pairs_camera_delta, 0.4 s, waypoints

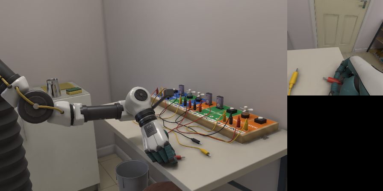R 95 197 766, 53 82 22, -2 28 -96, 0, tips 18 35 105, 19 56 107, 7 43 72, -10 40 63, -21 39 57. Base. Camera 1261, -5 -96 -28

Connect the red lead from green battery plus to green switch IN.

position x=+1 y=-29 z=-7 rotation rx=-6.2 ry=-6.2 rz=+1.3 grip=+1 thumb thumb_x=+0 thumb_y=+2 thumb_z=+0 index index_x=+0 index_y=-2 index_z=+0 middle middle_x=+0 middle_y=+0 middle_z=-5 ring ring_x=+0 ring_y=+0 ring_z=-4 little little_x=+0 little_y=+0 little_z=-4 | base forward=+0 left=+0 turn_left=+0.0
